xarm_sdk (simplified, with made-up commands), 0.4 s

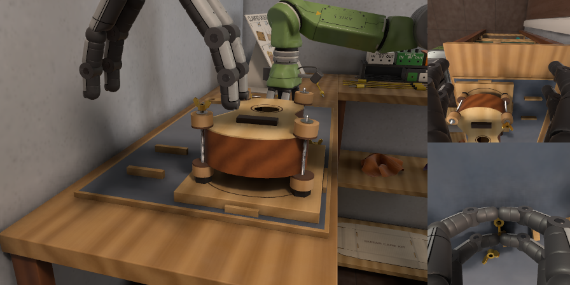R 432 -174 19, 0 0 -100, 22 98 0, 0, tips 19 -7 131, 18 7 131, -18 8 131, -18 -6 131. L 478 396 220, 0 0 -100, 100 0 0, 126, tips 18 71 147, 18 -71 147, -18 -71 147, -18 71 147. Base. Camera 324 726 293, 28 -90 -34, -95 -30 0
right.set_servo_cartesian([431.8, -173.7, 18.6, 180.0, 0.2, 167.6])
right.set_gripper_position(0)
right.move_thumb(18.8, -7.1, 131.1)
right.move_index(18.4, 6.6, 131.2)
right.move_middle(-18.4, 7.9, 130.8)
right.move_ring(-18.4, -6.2, 130.9)
left.set_servo_cartesian([478.3, 396.2, 219.7, -179.8, -0.2, 89.9])
left.set_gripper_position(850)
left.move_thumb(18.1, 71.2, 147.0)
left.move_index(18.4, -71.0, 147.0)
left.move_middle(-18.4, -71.1, 146.7)
left.move_ring(-18.4, 70.6, 146.8)
base.move(0.0, 0.0, 0.0)

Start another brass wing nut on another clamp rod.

right.set_servo_cartesian([423.2, -140.4, 64.0, 179.9, 0.2, 185.1])
right.set_gripper_position(1)
right.move_thumb(18.8, -4.8, 127.8)
right.move_index(18.4, -0.2, 126.5)
right.move_middle(-18.4, 1.8, 126.7)
right.move_ring(-18.4, -0.7, 126.8)
left.set_servo_cartesian([478.2, 396.0, 219.8, -179.8, -0.2, 89.9])
left.set_gripper_position(846)
left.move_thumb(18.2, 71.1, 147.0)
left.move_index(18.4, -70.9, 147.1)
left.move_middle(-18.4, -71.2, 146.8)
left.move_ring(-18.4, 69.7, 146.8)
base.move(0.1, 0.1, 0.0)
